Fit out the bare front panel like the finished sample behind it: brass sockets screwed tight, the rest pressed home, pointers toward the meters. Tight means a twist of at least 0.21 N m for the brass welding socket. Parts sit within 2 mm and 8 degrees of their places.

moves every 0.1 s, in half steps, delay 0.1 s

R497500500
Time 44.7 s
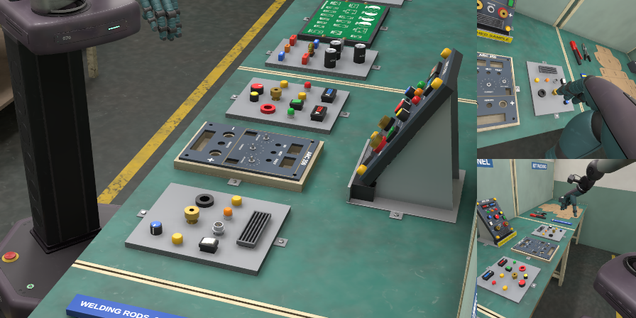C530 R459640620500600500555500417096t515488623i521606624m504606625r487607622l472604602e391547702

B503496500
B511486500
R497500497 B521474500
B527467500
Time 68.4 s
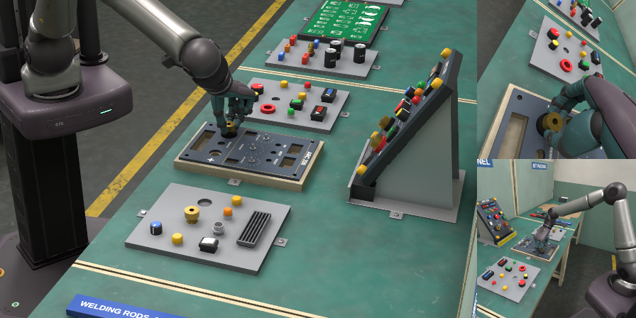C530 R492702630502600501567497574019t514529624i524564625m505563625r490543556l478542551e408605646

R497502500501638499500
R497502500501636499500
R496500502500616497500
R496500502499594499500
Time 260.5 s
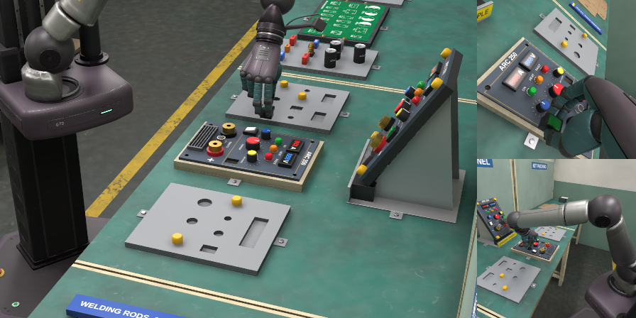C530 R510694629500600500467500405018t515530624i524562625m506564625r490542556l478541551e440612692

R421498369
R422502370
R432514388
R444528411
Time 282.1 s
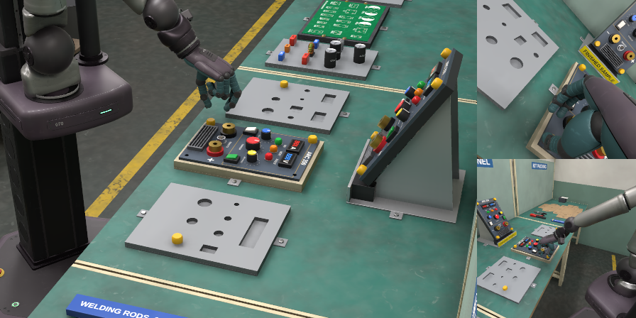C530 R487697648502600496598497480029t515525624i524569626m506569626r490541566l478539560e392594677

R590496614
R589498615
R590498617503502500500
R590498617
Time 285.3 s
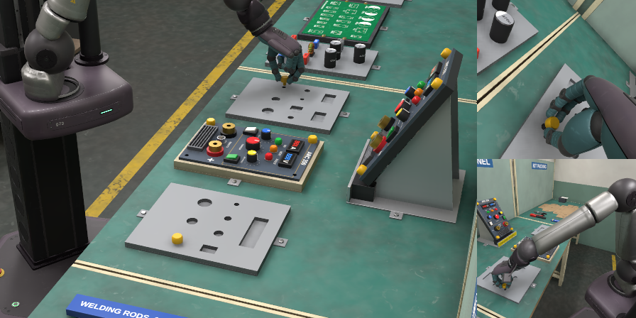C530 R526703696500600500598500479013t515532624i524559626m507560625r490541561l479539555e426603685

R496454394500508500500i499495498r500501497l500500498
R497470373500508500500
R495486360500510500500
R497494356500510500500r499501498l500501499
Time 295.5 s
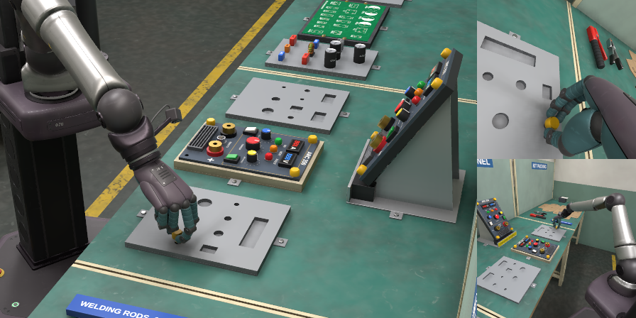C530 R470704537500600500575500433013t515532624i524560625m506560625r490540561l479539555e397621620

R500458602500494500500t501509498r500501497l500501498
R499476623500494500500
R499490634501494501500l500501499
R500496639501492501500i499495498r500501499l500501499
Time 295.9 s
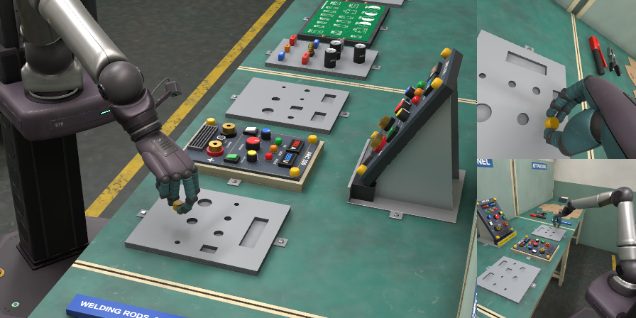C530 R470697550500600499576499435013t515532624i524560625m506560625r490541558l479540552e395612629

R499498640500492500500t501510497m500495498
R499500640500492500500t501511497r499501499l500501499
R499500640500494500500i499495499r499501499
R499500640501494501500
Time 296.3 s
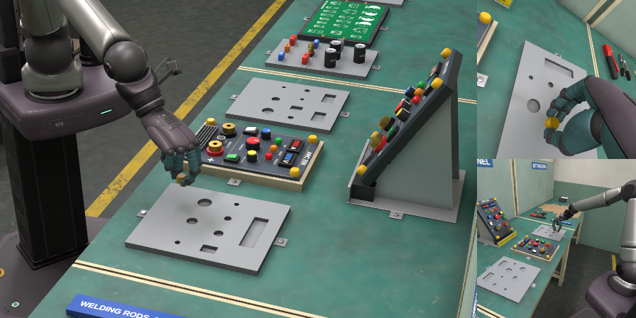C530 R470696572500600499579499439013t515532624i524559625m506560625r490542557l478541551e392603643

R500498641501492501500r500501499
R499500637503492500500
R497506622
R498514600500494500500
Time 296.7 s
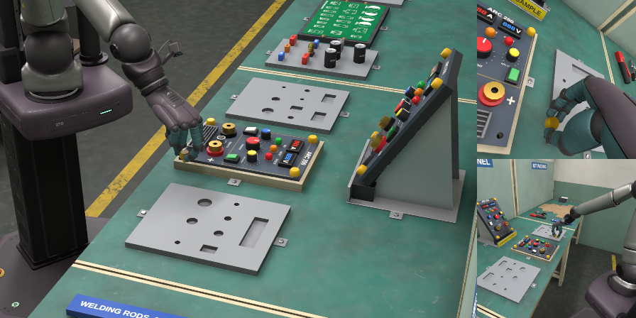C530 R470696594500600500581500442013t515532624i523559626m507560625r490543556l478542551e390597658

R499522565500496500500
R501526537
R499520516
R499512504
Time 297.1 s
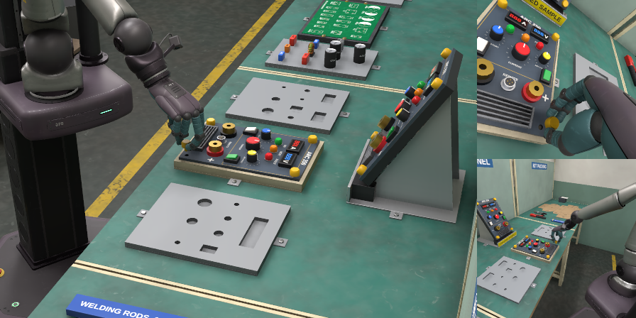C530 R470700607500600500583500444013t515532624i523559626m507560625r490543556l478542551e390595664

hold
hold
hold
hold
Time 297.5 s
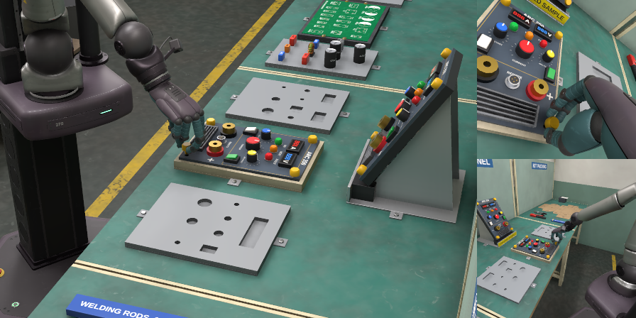C530 R470701607500600500583500444013t515532624i523559626m507560625r490543556l478542551e390596664

hold
hold
R497498500
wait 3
R497500500500500497500
hold
R499502501
R499504501
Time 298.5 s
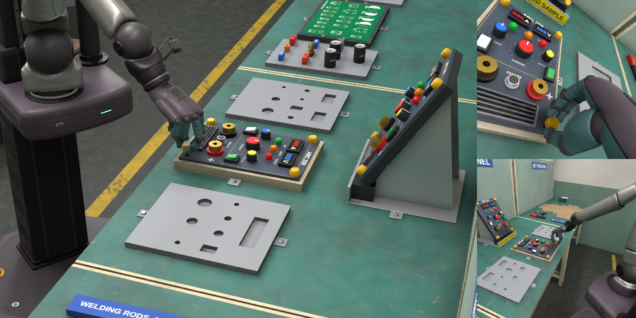C530 R470701607501600500583499444013t515532624i523559626m507560625r490543556l478542551e390596663

R499506501
R497508500
R497510500
R499510501
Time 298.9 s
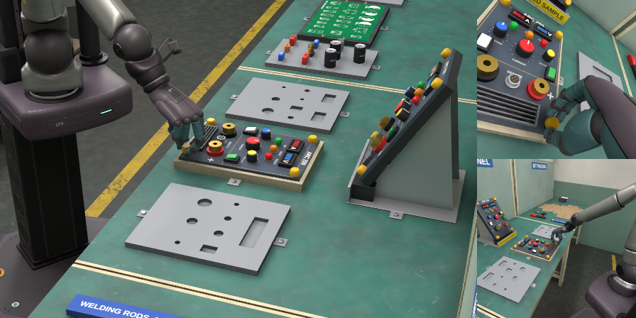C530 R470702607501600500583499444013t515532624i523559626m507560625r490543556l478542551e390596663

hold
hold
R497500500
hold
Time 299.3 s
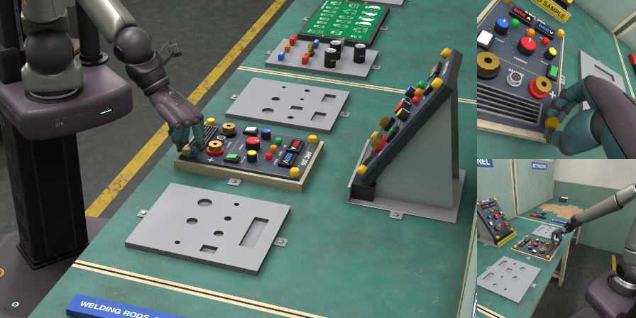C530 R470704607501600500583499444013t515532624i523559626m507560625r490543556l478542551e391596662

hold
hold
Rt500505498i500497499m500498499
R499500501t499500500i500499500m500499500
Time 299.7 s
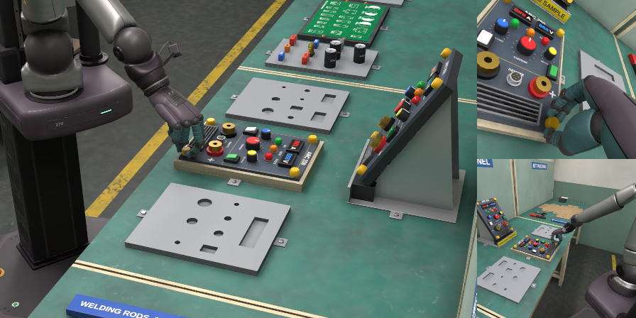C530 R470704607501600500583499444013t515532624i524560626m507560625r490543556l478542551e391596662

Rt500498500i500502500m500502500
Rt500496500i500505500m500504500
Rt501495500i500508500m500507500r500499502l500499501
Rr500498506l501497503
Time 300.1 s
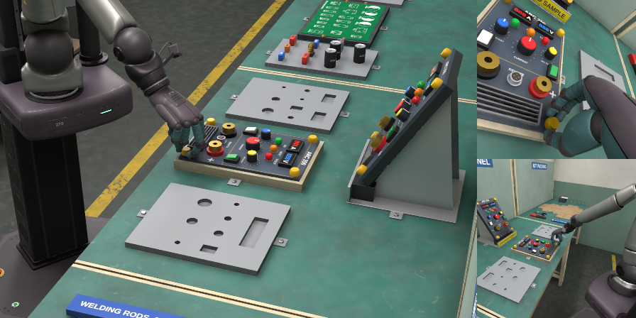C530 R470704607501600500583499444017t515529624i524562626m507562625r490543556l478542551e391596662

Rt500499500r500498506l501498505
Ri500501500r500498504
Rr500500504l500500502
R497498500l500500502
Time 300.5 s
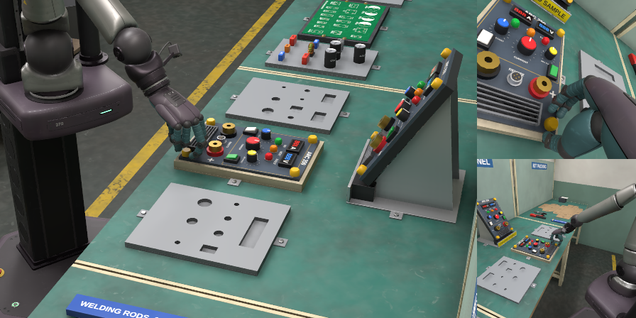C530 R470704607501600500583499444027t515526624i524568626m507568626r490540562l479539555e391596662

R497496500r500501503
Rr500500502
R499490501l501500502
R499482501
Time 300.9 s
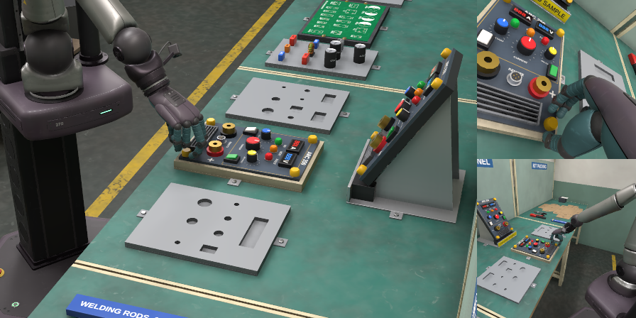C530 R470704607501600500583499444026t515526624i524568626m507568626r490540565l478539557e391596662

R499466501500496500500t500498500i500501500m500502500
R497448500500490500500l500500501
R497444500500480500500e468496508
R497454500500466500500
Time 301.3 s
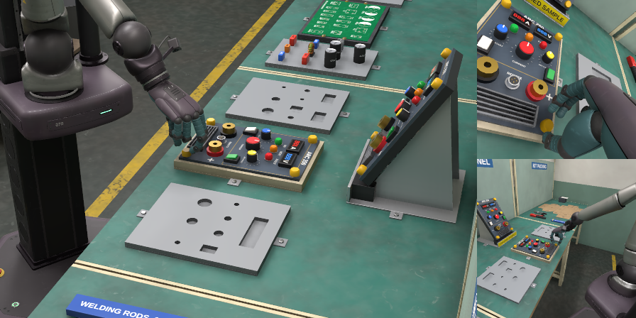C530 R470698607501600500584499446029t515525624i524569626m507569626r490540566l479539559e388595665

R499472499500462500500
R499486499500464500500
R500492500500474500500
hold
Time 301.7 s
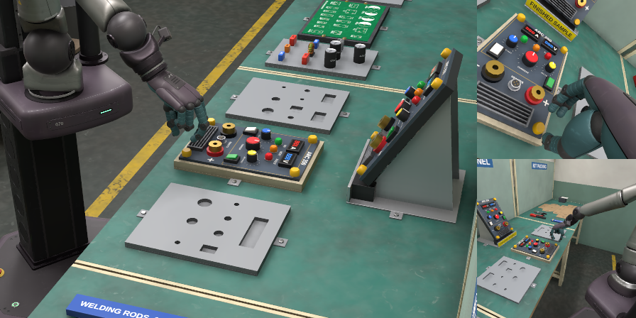C530 R470694607500600500593499463030t515524624i524569626m507570626r490540566l479539559e383596660

hold
hold
hold
hold
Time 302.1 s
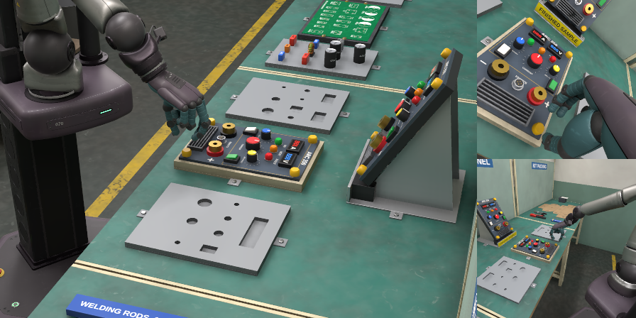C530 R470693607500600500594500467030t515524624i524569626m507570626r490540566l479539559e382596659

Rt505502500i500505500
Rt527513498i501518500m500512503r500499505l500500501
Rt547534486i502546492m500543501r498509535l500499513
Rt546552469i503562478m499561492r493551554l492521540
Rt521560457i501549476m498562479r493595531l483564537
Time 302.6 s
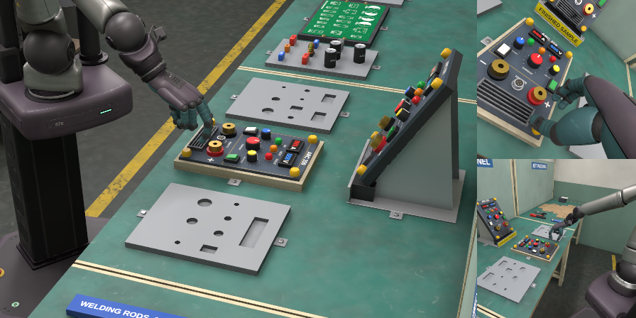C530 R470693607500600500594500467043t562554612i526614619m507610628r488550603l479539577e382596659

Rt495549462i500524484r494589500l481577514
Rt487528478i500508493r499551482l487561486
Rt492509493i499499501m499503497l496526484
Rt497493506i494480515m499479512r501495504l499507494
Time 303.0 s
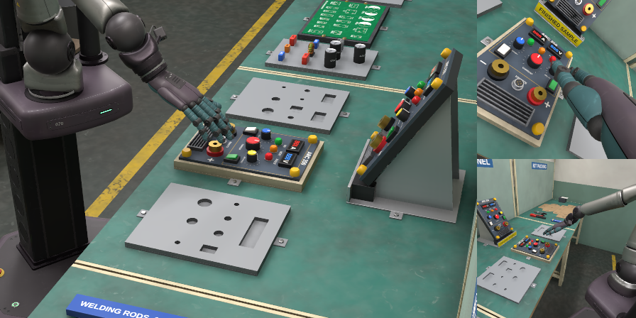C530 R470693607500600500594500467026t559602575i526639603m505647609r483639604l459619589e382596659

Rt494478513i490448526m499431514r502455517l502480512
Rt483465512i493422519m501404482r506413496l511439511
Rt470456501i497431506m502424454r507415459l517423481
Rt472466495i500460497m502466455r504450450l514445459
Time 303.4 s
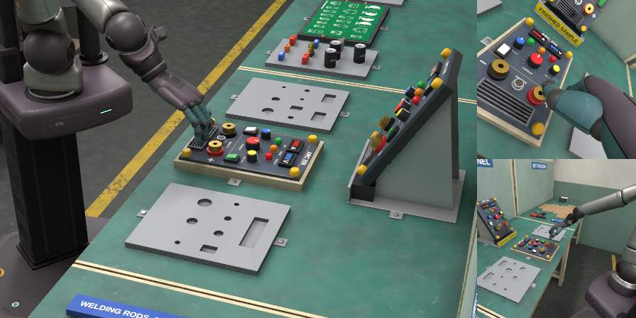C530 R470693607500600500594500467000t546576589i517575629m504560610r488568614l466576603e382596659

Rt480477493i501486497l509480463
Rt491491496i500496499l503498484
Rt497496497i500496499m500500497r500500494l501500495
R497502500t498497498r500501495
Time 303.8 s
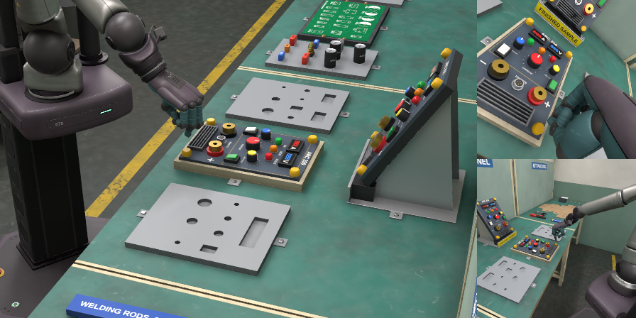C530 R470693607500600500594500467000t522547582i517550625m506544576r490539570l477539561e382596659

R494508497t499498499r500501497
R493520496
R494530494
R496534496
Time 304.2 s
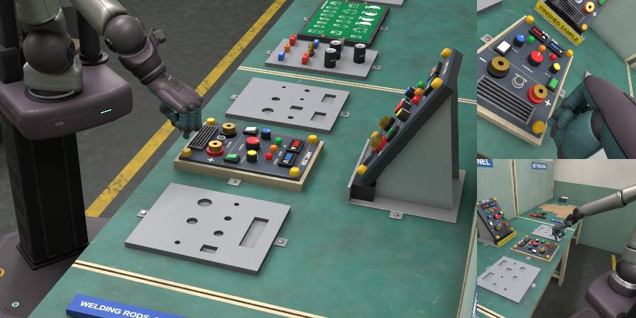C530 R470696607500600500594500467000t521544580i517548625m506544574r490540566l478539559e382597657

R497532497
R497526500
R499522501
R496518502
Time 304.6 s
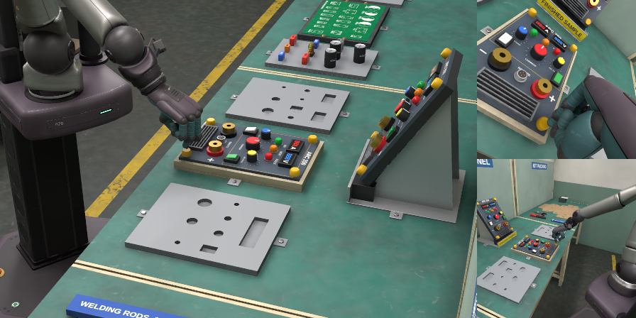C530 R469701606500600500594500467000t521544580i517548625m506544574r490540566l478539559e383598653

R496518502
R494520503i500501500
R493526504
R490532504
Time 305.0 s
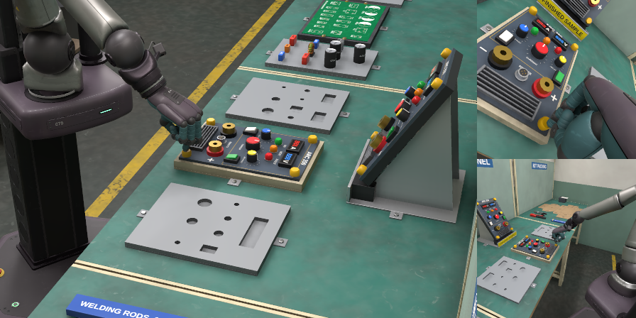C530 R470702606501600499594498467000t521544580i518545624m506544574r490540566l478539559e383599652

R489536506i500501500
R489540506i499504502
Ri499505502
Ri499506502
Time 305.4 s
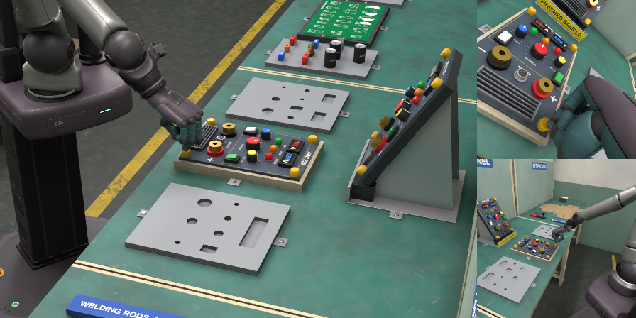C530 R470702606503600499594497467000t521544580i518544623m506544574r490540566l478539559e383599652

hold
hold
R490518504i498509503
R493500504
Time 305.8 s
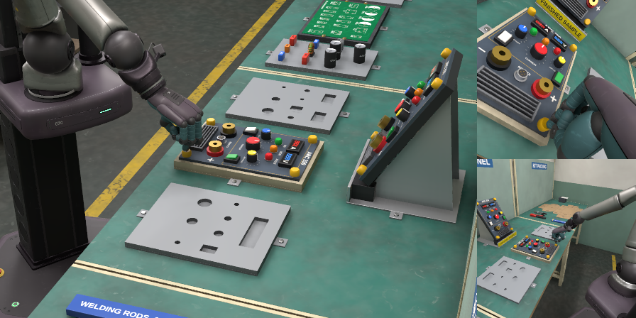C530 R470702606503600499594497467000t521543580i518544623m506544574r490540566l478539559e383599651

R499492510i499507502
R506490520i499507502
R518490539i499505501
R527490559i500501500
